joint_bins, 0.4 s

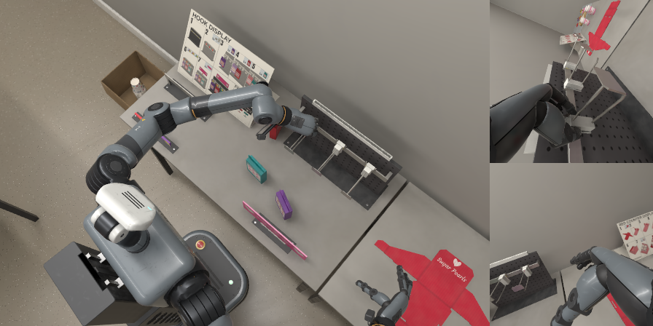R joints -15 54 40 94 -83 68 -161, 480 -473 360, 32 71 -63, 91 -42 -2, 96, tips 17 -13 122, 29 106 123, 6 107 125, -18 107 121. L joints 49 35 -36 78 -120 46 134, 695 19 251, 56 6 -83, -32 93 -15, 9, tips 17 -27 123, 25 -61 125, 6 -45 64, -14 -43 57. Torso joints 696. Base. Camera 176 -340 1584, 19 29 -94, 76 -65 -5

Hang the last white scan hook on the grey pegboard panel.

127 128 129 128 128 128 128 255 128 128 128 128 128 128 128 128 128 128 128 128 128 128 128 129 128 128 129 38 128 131 128 128 123 128 128 128 128 128 128 128 128 128 128 128
